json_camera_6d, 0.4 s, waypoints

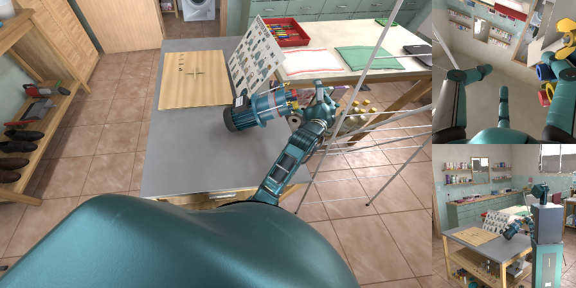R 360 -196 602, 14 -89 44, -97 -21 -12, 81, tips 0 -33 153, 68 40 150, -29 17 153. Base. Head 34 57. Camera 628, 0 -54 -84
{"arm": {"position": [0.360, -0.196, 0.602], "rotation": [-0.200, 0.411, 0.889, -0.969, -0.214, -0.119], "gripper": 0.081, "thumb": [0.000, -0.033, 0.153], "index": [0.068, 0.040, 0.150], "middle": [-0.029, 0.017, 0.153]}, "base": [0.000, 0.000, 0.000], "head": [0.600, 0.999]}

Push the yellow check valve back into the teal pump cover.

{"arm": {"position": [0.353, -0.198, 0.601], "rotation": [-0.217, 0.415, 0.884, -0.965, -0.225, -0.132], "gripper": 0.065, "thumb": [0.000, -0.034, 0.153], "index": [0.060, 0.035, 0.156], "middle": [-0.029, 0.017, 0.153]}, "base": [0.000, 0.000, 0.000], "head": [0.599, 0.999]}
